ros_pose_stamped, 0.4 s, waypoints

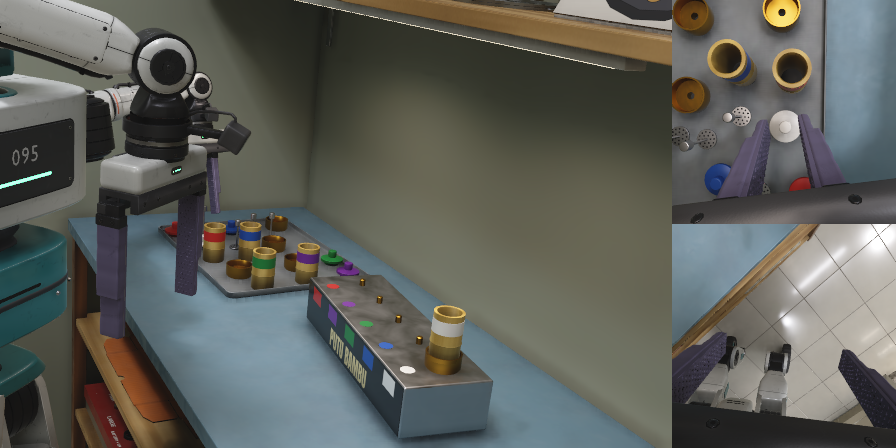R 424 -121 260, 0 0 -100, 0 -100 0, 128. L 16 703 93, 26 -15 -96, -49 -87 0, 33. Base. Camera 911 -870 637, -34 89 -29, 92 38 9
right_pose: {position: {x: 0.4237, y: -0.1210, z: 0.2604}, orientation: {x: -1.000, y: 0.000, z: 0.000, w: 0.000}}
right_gripper: {position: 0.1280}
left_pose: {position: {x: 0.0159, y: 0.7035, z: 0.0934}, orientation: {x: 0.957, y: -0.248, z: 0.144, w: 0.039}}
left_gripper: {position: 0.0328}
base: {forward: 0.0000, left: 0.0000, turn_left: 0.000}

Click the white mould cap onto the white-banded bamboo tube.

right_pose: {position: {x: 0.4235, y: -0.1218, z: 0.2605}, orientation: {x: -1.000, y: 0.000, z: 0.000, w: 0.000}}
left_pose: {position: {x: 0.0161, y: 0.7033, z: 0.0401}, orientation: {x: 0.956, y: -0.254, z: 0.141, w: 0.037}}
base: {forward: 0.0000, left: 0.0000, turn_left: -0.001}
